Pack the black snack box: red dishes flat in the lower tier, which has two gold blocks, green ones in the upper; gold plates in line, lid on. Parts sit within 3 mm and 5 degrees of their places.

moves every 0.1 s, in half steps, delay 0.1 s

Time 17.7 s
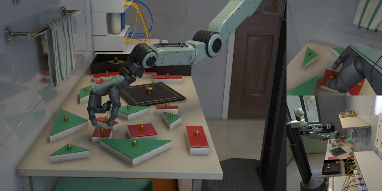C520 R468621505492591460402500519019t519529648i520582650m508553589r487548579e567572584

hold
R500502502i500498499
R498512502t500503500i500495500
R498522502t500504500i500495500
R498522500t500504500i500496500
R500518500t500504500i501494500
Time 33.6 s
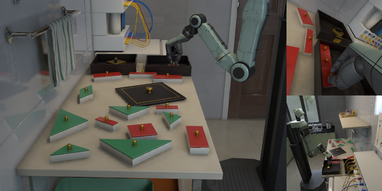C520 R544620698498600500418499557002t519539648i522566651m508554576r487551568e624618646

R500508500
R500518498502500500500
R500520498
R498516500
R498512500
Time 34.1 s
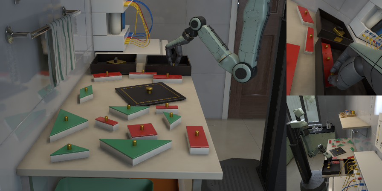C520 R544623698498600501418498557002t519539648i522566651m508554576r487551568e627618644

R500508500
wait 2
R500500500
hold
Rt501506499i501494498
R500502500t500502499i500498499
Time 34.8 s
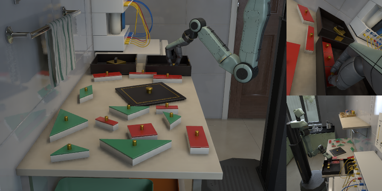C520 R543625698498600501418498557002t519539648i522566651m508554576r487551568e628618643

Rt500499500i500501500
hold
R500498500t500499500i500501500
R500490500t500499500i500501500
R498478498t500497500i499503500
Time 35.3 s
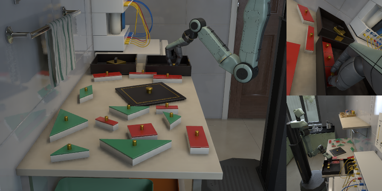C520 R543625698498600501418498557004t519538649i522568651m508554576r487551568e628618643

R490468496t501494500i499508500m500499503r500499503
R476466491t500491500i498512499m500498505r500499506
R449478482t500491500i498512499m500499509r500499506
R421492472498498498500t500495500i499508500r500499507
R402498463498496498500t500499500m500501505r500499506
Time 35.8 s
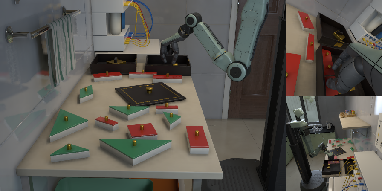C520 R535618695499600500418499557020t519528649i520581650m508552584r487550574e620618648

R390500459t500502500m500500503r500499504
R388500459500498500500t500503500m500500503
R398500463500496500500i500499500r500500501
R423504472m500500502
R453510482
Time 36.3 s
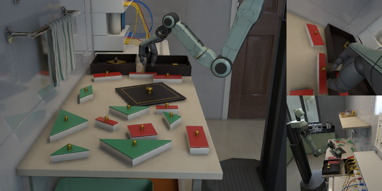C520 R506618685501600500416501554019t519530649i520583650m508552588r487549579e600613651

R478514491
R494514498
R500510500
hold
R500500502
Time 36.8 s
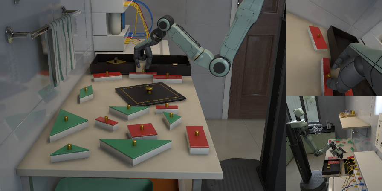C520 R502621683500600500416500554019t519530649i520583650m508552589r487549580e597612651

hold
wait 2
R500512500t500503500i500495500
R500524500t500504500i500494500
R500524500t500504500i501494500
R500518500t500504500i501494500
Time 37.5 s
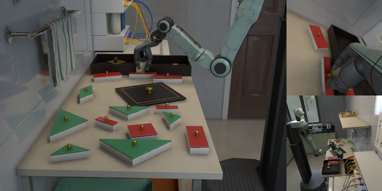C520 R502624683500600500416500554015t519532649i520579650m508552589r487549580e599613650

R500512500t500504500i501494500
Rt500504500i501494500
Rt500504500i501494500
Rt500504500i501494500
Rt500504500i500494500
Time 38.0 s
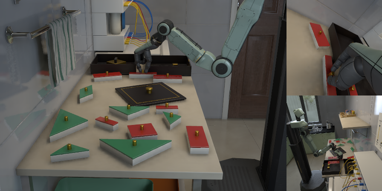C520 R502626683500600500416500554004t520538649i522570651m508552589r487549580e600613650

Rt499500500i500498499
Rt500504499i500495498m500500499r500500499
Rt501508497i502491496m500500496r500500496
Rt501509497
Rt501509497i501491497m500500496r500500496
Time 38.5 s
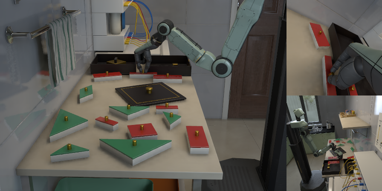C520 R502626683500600500416500554001t519539649i522567650m508552588r487549578e600613650

Rm500500496r500500497
R500498500t501509498m500500496r500500497
R500488500m500500496r500501497
R500476500
R500452500m500500496r500501497
